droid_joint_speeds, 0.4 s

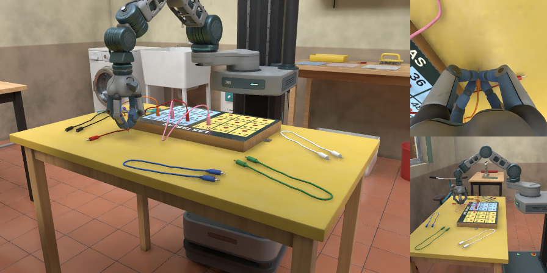R joints 48 -42 48 84 0 47 72, 624 -170 43, 0 0 -100, 21 -98 0, 9, tips 0 -12 153, 11 0 153, 0 17 156, -19 0 156. Torso joints 573. Base. Camera 1471 548 349, -85 -44 -31, -46 89 -1

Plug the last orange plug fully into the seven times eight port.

[0.00, 0.00, -0.02, 0.01, 0.00, 0.01, 0.00, 1.00, -0.003, -0.002, 0.001, 0.003, 0.000, 0.001, -0.002, 0.000, 0.002, 0.000, 0.000, 0.000, 0.000, 0.000, 0.000, 0.000]
